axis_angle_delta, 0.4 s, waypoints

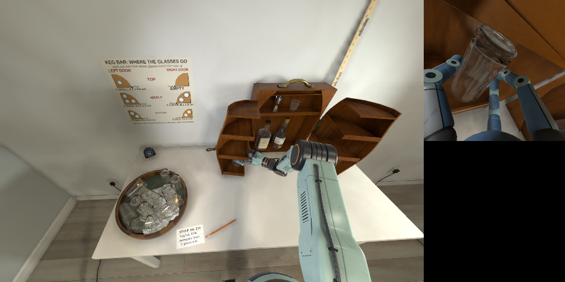R 668 -15 89, 64 74 -21, 76 -65 5, 42, tips 0 -67 146, 8 5 148, -10 5 148. Base. Head -3 43. Camera 53 206 784, 73 -4 -68, -5 -100 0

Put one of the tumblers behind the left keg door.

position: -0.1 -0.1 -0.5; rotation: 0.80 -0.15 -0.58 0.2; gripper: 2.8; thumb: 0.0 2.1 0.1; index: -0.7 -1.2 -0.6; middle: 0.8 -1.2 -0.6
base: 0.0 0.0 0.0
